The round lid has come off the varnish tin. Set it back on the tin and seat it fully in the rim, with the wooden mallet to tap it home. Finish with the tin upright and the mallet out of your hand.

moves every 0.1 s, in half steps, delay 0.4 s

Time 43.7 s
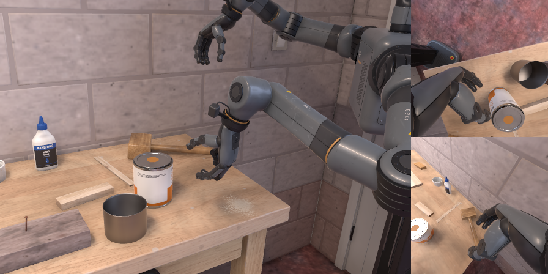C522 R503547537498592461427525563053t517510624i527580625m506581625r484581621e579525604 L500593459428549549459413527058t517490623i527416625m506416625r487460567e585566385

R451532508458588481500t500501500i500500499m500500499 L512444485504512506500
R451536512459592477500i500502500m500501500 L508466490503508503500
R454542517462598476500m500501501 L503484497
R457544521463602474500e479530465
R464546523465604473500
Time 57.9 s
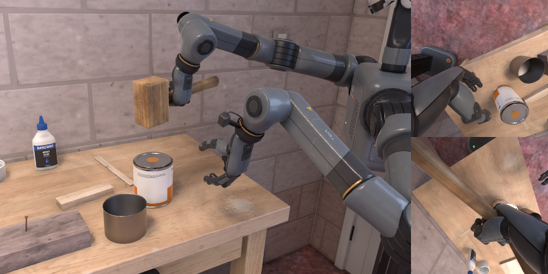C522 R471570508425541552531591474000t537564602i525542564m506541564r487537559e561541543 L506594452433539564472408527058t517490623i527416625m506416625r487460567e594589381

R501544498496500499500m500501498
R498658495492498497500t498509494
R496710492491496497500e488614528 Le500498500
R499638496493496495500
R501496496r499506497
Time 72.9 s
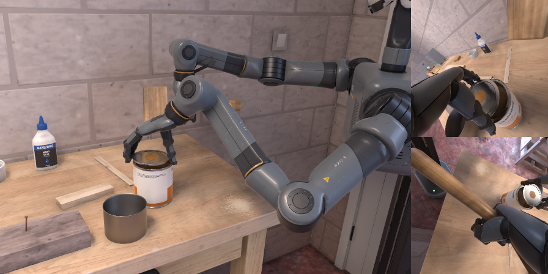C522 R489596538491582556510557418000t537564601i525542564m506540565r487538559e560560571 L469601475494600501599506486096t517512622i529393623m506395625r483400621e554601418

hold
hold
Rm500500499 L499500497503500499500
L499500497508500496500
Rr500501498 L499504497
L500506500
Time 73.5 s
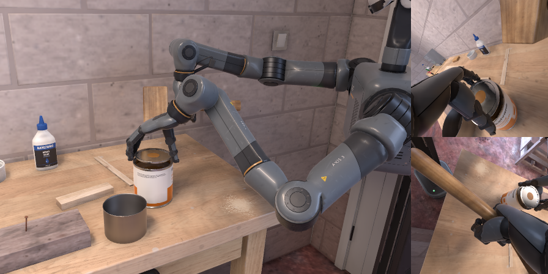C522 R489596538491582556510557418000t537564601i525542564m506541565r487537559e560560571 L470602478494600501599506486096t517512622i529393623m506395625r483400621e553601420

Rt498508495 L502506501
L502504501
hold
hold
Rt497508493
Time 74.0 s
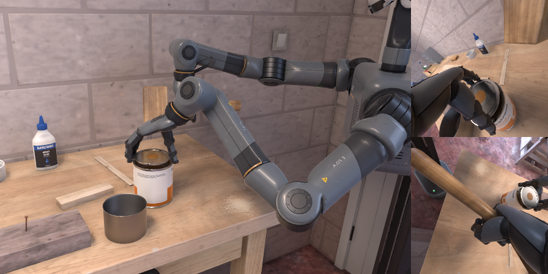C522 R489596538491582556510557418000t537564601i525542564m506540564r487538559e560560571 L470602478496600504599505486096t517512622i529393623m506395625r483400621e554602420

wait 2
Ri500501496 L503502499
L503504499
Rt498508494 L502504501
L502502501
L502502501
Ri500502496
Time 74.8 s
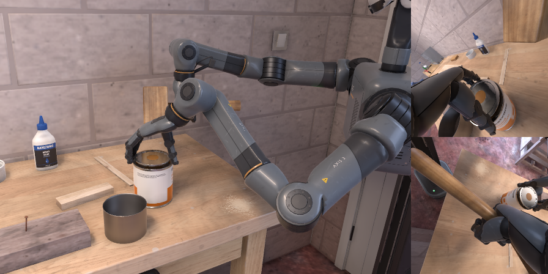C522 R489596538491582556510557418000t537564602i525542564m506540564r487538559e560560571 L470603478496600504599505486096t517512622i529393623m506395625r483400621e554602419

hold
hold
Lt500495501i500503501m500503500
Lt500499500i500501500m500500501
Lt500501500i500499499m500499500r500499500
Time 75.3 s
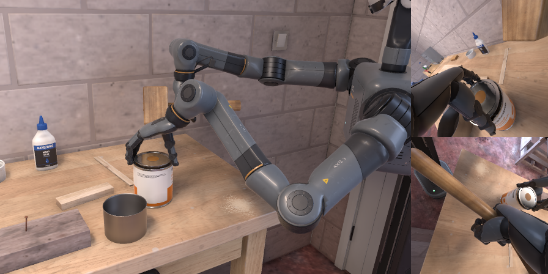C522 R489596538491582556510557418000t537564602i525542564m506540564r487538559e560560571 L470604478495600504599505486096t517512622i529394623m506395625r483400621e555603419

Lt500502500i500498499m500498500r500498500
Lt500502499i500497498m500498499r500497500
Lt500502499i500497498m500497499r500496500
Lt500508496i501491495m500492496r499488496
Li501493497m500492496r499487495
Li500497498r499491496
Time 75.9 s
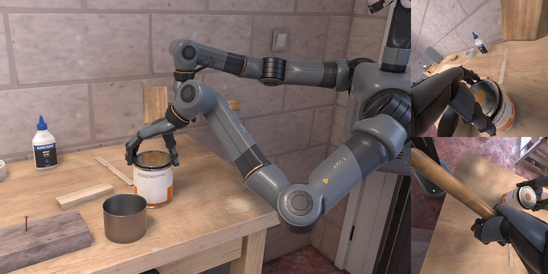C522 R489596538491582556510557418000t537564602i525542564m506540564r487538559e560560571 L470604478496600504599505486096t516514621i529392622m506393625r483399621e555603419

Rm500501500 Li500501500m500498498
Lt501501499
Rr500501499 Lt501500499
hold
hold
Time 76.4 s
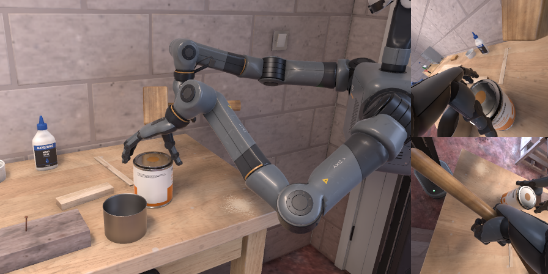C522 R489596538491582556510557418000t537564602i525542564m506540564r487538559e560560571 L470604478496600504599505486096t516522618i530384618m506384620r481385616e555603419

Rm500499500
hold
Rr500500498
Rm500500499
hold
Rt498508493m500501499
Rr500501498
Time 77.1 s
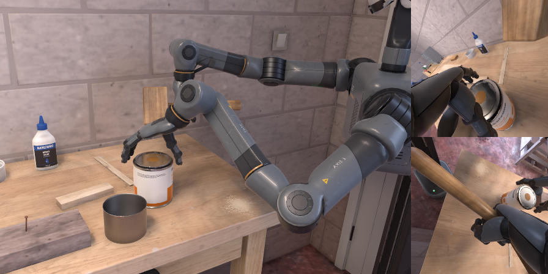C522 R489596538491582556510557418000t537564602i525542564m506540565r487538560e560560571 L470604478496600504599505486096t517522617i530386618m506384619r481384616e555603419

L503492499
L503484499
Rr500500497 L501470498
L501454496e484476498
L501450473498504499500
L501462432498510499500
L501476403499512497500
Rt497508494r500501498 L501482388497514497500
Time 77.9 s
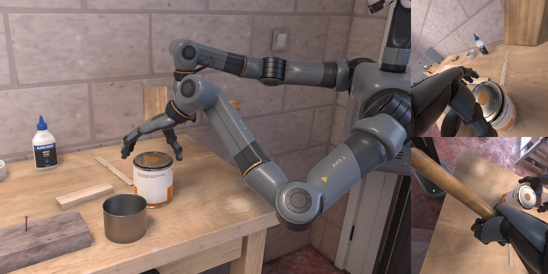C522 R489596538491582556510557418000t537564601i525542564m506540564r487538559e560560571 L470600477496600504599505486096t517522617i530386618m506384619r481384616e554601420

L507490384497514497500
L517500385497512497500
L524506392497512497500
Rt498508494 L522506395496510499500
L518506413498508499500
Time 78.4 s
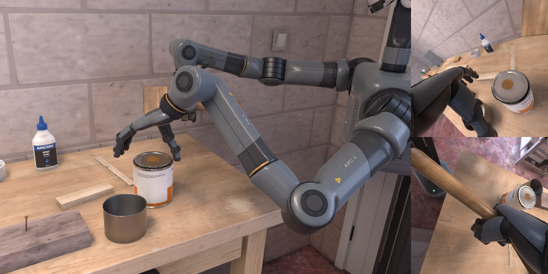C522 R489596538491582556510557418000t537564601i525542564m506540564r487537559e560560571 L470592455498600502597503476096t517522617i530386618m506384619r481384616e556597410

Rt498508495 L514504441498506499500
L509502469
Rm500501500 L504500489
Rr500501499
hold
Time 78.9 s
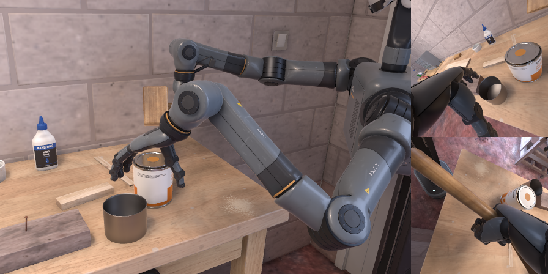C522 R489596538491582556510557418000t537564601i525542564m506540564r487538559e560560571 L475594429499600501594501467096t517522617i530386618m506384619r481384616e567597398

R501496498
Rt497508493
R500490494501496504500m500499500
R496482488502492505500
R490464473508482507500r500500498
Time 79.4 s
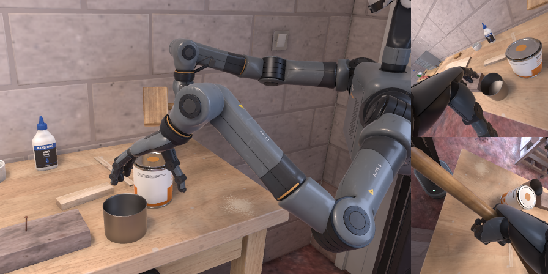C522 R489596539491582556510557418000t537564602i525542564m506541565r487538560e560560571 L475594426500600500594500467096t517522617i530386618m506384619r481384616e569597397

R486444457514470509500t498508494m500500499
R480430442519460513500i500503495m500501499r500500497
R478430435523456514500
R477442433523454514500
R473456431522454516500r500501498
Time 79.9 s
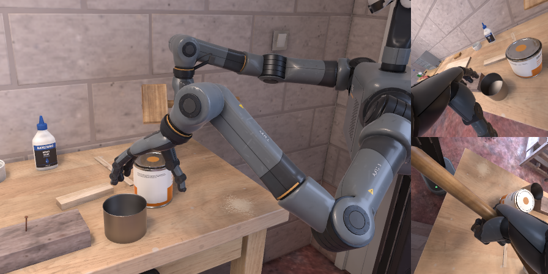C522 R486591535483579559516561423000t537564602i525542564m506540565r487538560e560557568 L475594426500600500594500467096t517522617i530386618m506384619r481384616e569597397

R471470432520456516500
R470480434521458514500
R477488445518464510500
R485494463510476508500
R492496480502486505500
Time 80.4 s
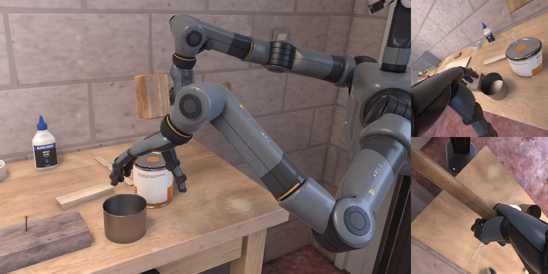C522 R478576518450562560535578449000t537564602i525542564m506540564r487538559e560544548 L476594426500600500594500467096t517522617i530386618m506384619r481384616e569597397

R496496494
Ri500502496
R503498499497500501500
R503498499
hold
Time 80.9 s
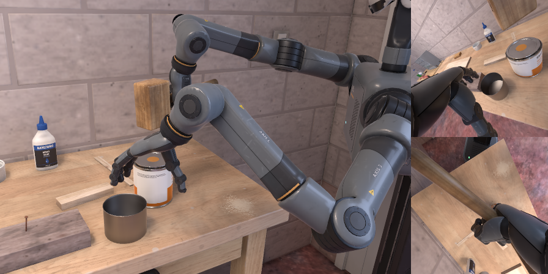C522 R473574507432551553540586468000t537564602i525542564m506540564r487538559e563540534 L476594426500600500594500467096t517522617i530386618m506384619r481384616e569597397

hold
hold
R496606501499500502500
R493704502502500505500
R495672502m500500501
R498550499
